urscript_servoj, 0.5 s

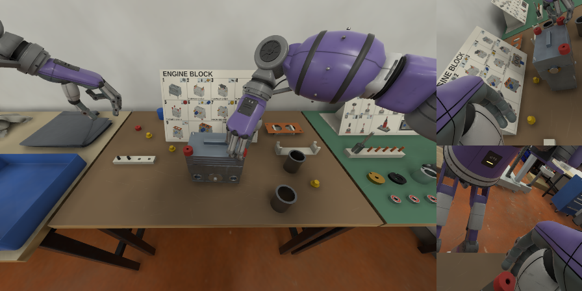R joints 125 33 -94 87 132 -88 -90, 453 -65 978, 0 2 -100, -80 60 1, 30, tips 15 24 124, 23 69 125, 6 70 125, -10 40 66. L joints 127 67 -84 83 117 -77 -44, 537 322 1041, -1 0 -100, -50 86 0, 38, tips 15 -21 124, 23 -73 126, 7 -74 125, -10 -40 66. Torso joints 384. Base. Head 0 45. Camera 182 0 1266, 71 0 -71, 0 -100 0
servoj([2.1894, 0.5678, -1.6332, 1.5123, 2.3105, -1.5438, -1.5733]) # right
rq_move(175) # right
set_thumb([0.015, 0.024, 0.124]) # right
set_index([0.023, 0.069, 0.125]) # right
set_middle([0.006, 0.070, 0.125]) # right
set_ring([-0.010, 0.040, 0.066]) # right
servoj([2.2212, 1.1707, -1.4578, 1.4421, 2.0384, -1.3385, -0.7640]) # left
rq_move(155) # left
set_thumb([0.015, -0.021, 0.124]) # left
set_index([0.023, -0.073, 0.126]) # left
set_middle([0.007, -0.074, 0.125]) # left
set_ring([-0.010, -0.040, 0.066]) # left
set_torso([0.384])
set_base([0.000, 0.000, 0.0000])
set_head([0.0000, 0.7844])

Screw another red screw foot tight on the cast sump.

servoj([2.2318, 0.3368, -1.7036, 1.3489, 2.2396, -1.9121, -2.1922]) # right
rq_move(176) # right
set_thumb([0.015, 0.025, 0.124]) # right
servoj([2.2205, 1.1701, -1.4580, 1.4429, 2.0386, -1.3376, -0.7628]) # left
set_ring([-0.010, -0.040, 0.065]) # left
set_base([0.000, 0.000, -0.0001])
set_head([0.0000, 0.7830])
